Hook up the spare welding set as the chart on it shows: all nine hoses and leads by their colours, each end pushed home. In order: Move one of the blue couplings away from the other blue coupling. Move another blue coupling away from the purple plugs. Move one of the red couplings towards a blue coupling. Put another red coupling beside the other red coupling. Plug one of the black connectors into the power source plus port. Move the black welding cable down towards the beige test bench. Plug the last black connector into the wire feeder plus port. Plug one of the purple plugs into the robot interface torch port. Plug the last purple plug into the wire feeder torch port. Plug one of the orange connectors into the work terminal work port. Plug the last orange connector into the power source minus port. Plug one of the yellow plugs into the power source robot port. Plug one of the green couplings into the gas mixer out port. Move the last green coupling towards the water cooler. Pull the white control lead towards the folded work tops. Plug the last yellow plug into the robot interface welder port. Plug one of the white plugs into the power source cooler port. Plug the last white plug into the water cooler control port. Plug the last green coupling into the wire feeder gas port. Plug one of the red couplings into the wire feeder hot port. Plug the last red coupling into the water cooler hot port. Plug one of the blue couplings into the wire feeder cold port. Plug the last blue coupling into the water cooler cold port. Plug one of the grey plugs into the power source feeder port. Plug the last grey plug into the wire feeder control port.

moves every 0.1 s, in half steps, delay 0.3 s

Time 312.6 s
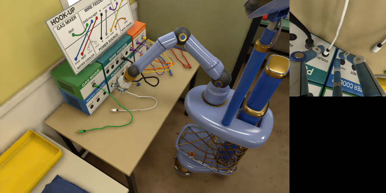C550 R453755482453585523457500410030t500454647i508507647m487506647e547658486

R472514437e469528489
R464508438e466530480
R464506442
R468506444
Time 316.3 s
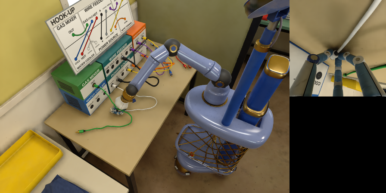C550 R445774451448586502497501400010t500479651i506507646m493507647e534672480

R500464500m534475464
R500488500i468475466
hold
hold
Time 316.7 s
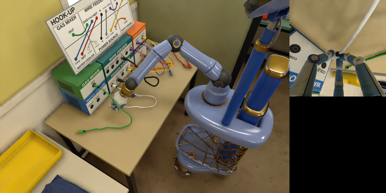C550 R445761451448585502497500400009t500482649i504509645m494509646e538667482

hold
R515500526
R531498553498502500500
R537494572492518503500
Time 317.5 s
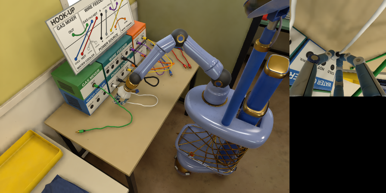C550 R450760463446584503487496401009t500483649i504509645m494509646e544661486

R436514532489530511500e466540496
R440514536e469544509
R453508529500504502500e476536514
R472502517
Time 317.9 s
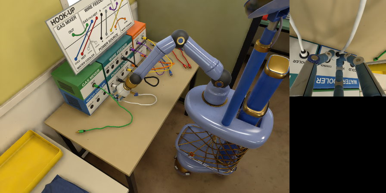C550 R444760470440579513451477416009t500483649i504509646m494509646e544660482

hold
hold
hold
R492496499500506500500
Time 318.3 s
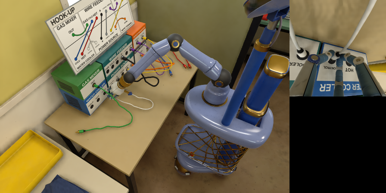C550 R436762476440579514448475418009t500483649i504509646m494509646e538667485

R484496500500510498500
R486498503
R489500507
R491498509
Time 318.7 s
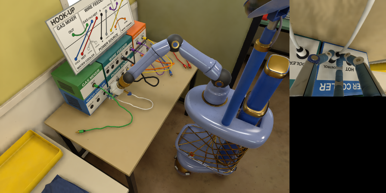C550 R434761475440579516446476419009t500483649i504509646m494509646e538668484

R489498507
R491498505
hold
R496500504
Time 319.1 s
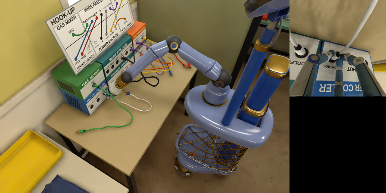C550 R432761476441579517445476420009t500483649i504509646m494509646e537670484

R496500504500500502500
hold
hold
R489498507
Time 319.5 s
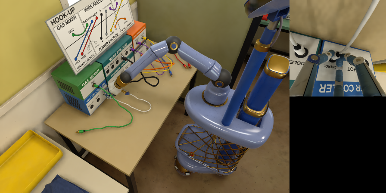C550 R432761477441579517444476420009t500483649i504509646m495509646e536671484

R481498510500498500500
R477498512
R477498512500500502500
R479500508500502502500
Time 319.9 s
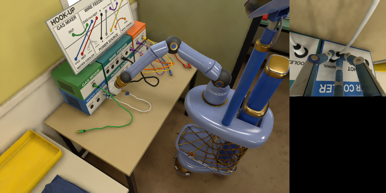C550 R431761477442579517444476420009t500482649i505509646m495509646e536671484

R483498506
R490498503502498504500
R498500500502494504500
R500498498502494504500
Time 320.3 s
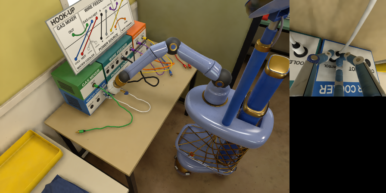C550 R430761477443580517443476421008t500481649i505508646m496508646e535673485

R500498498
R496498502
R492498503
R492498503
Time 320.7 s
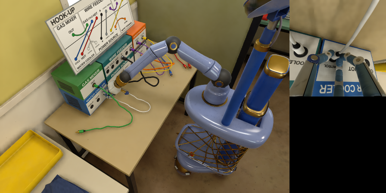C550 R431761477441579516445476420009t500482649i505509646m495508646e536671485

R492498503
hold
hold
Rt500507494i496496495m499495498
Rt500489497i508505500m495498501
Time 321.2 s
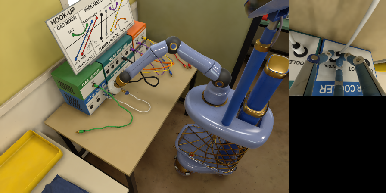C550 R431761478441579516446476420009t500482649i505508646m495508646e536672485

Rt500490496i508505499
R496500502500498500500t500490496i506505501m496499501
R500500500t500481499i500500501m495498501
Rt500479502i497498501m494498500
Rt500484503i496497500m494497500
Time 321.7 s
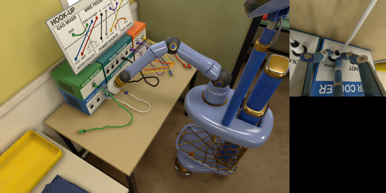C550 R429761478441579516446475419020t500473646i511512645m492506647e536672485

Rt500494502
Rt500499501m497498500
Rm499499501
Rm501500501
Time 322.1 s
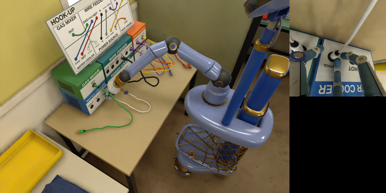C550 R430761478441579515446476419033t500453647i510511646m488505646e536672485

Rm503500501
R502498500m504501500
R511488491m504500500
R524476480m504500498
R541468472t500502500i500499501m500500499
R555460472t500503500i501497501m498500500
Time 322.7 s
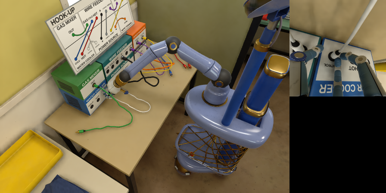C550 R430761478441579515446476419032t500452648i508510645m490506648e536672485

R559438472t500504499i501497501e549436491
R555414474i501497500m498500500e559436496
R543400476t500502499e559442498
R532394481m499500500e554452500
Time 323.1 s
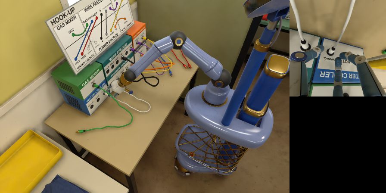C550 R438754472440579515447475419030t500453648i509509646m492506646e542662482

R528392485e552458499
R526396485e549464497
R519414488
R513438491
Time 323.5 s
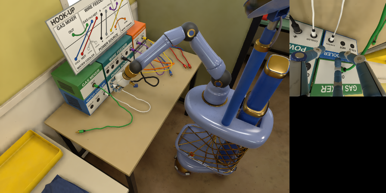C550 R448731467440579516446475419028t500456647i510506646m490506646e554649481

R507466495
hold
hold
hold
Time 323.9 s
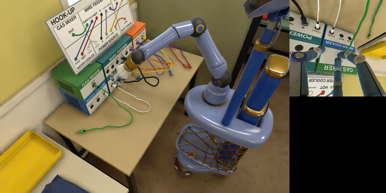C550 R452714464440579515446475419028t500457647i510506646m490506647e563643480

R500498500
B500504500
B500512500
B500520500
B500528500
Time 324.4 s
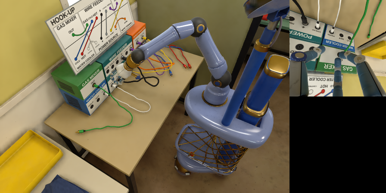C550 R452714464441579515446475419028t500457647i510506646m490506647e563642480

B500535500
B500540500
B500544500
B500547500
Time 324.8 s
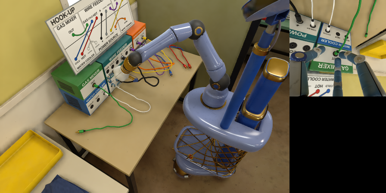C550 R448714458441579515446475419028t500457647i510506646m490506647e559642473

R500500500 B500548500
B500548500
B500546500
B500543500
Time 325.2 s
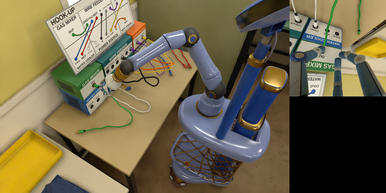C550 R438714441441579515446475419028t500457647i510506646m490506647e550642457

B500538500
B500531500
B500524501
B500516500
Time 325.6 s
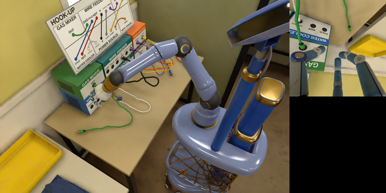C550 R428714424441579515446475419028t500457647i510506646m490506647e539642440

B500507500
hold
hold
hold
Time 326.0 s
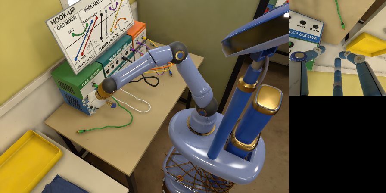C550 R423714415441579515446476419028t500457647i510506646m490506647e534642431

R486524499502490498500
R474548499505478494500
R462568498507470493500
R458576496509466493500
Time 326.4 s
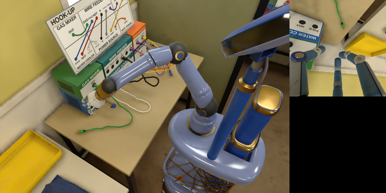C550 R422714414441579515446475419028t500457647i510506646m490506647e533642430

R456580495511464493500
R456580495511464493500
R456582495511464495500
R454582497510464497500
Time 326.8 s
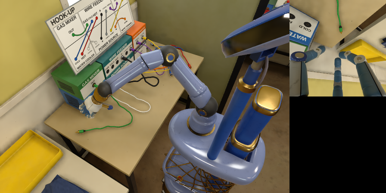C550 R415727414443582507463482409028t500457647i510506646m490506647e523651436

R454582495512464497500
R456580495512464497500e453586511
R462570496510470499500e461580508
R470556499508476501500
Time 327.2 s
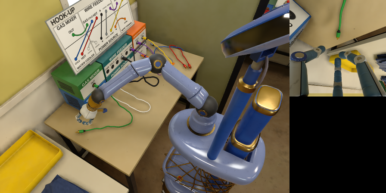C550 R406743413446584500485490402028t500457647i510506646m490506647e511667440

R482530498504486500500
R494510499
hold
hold
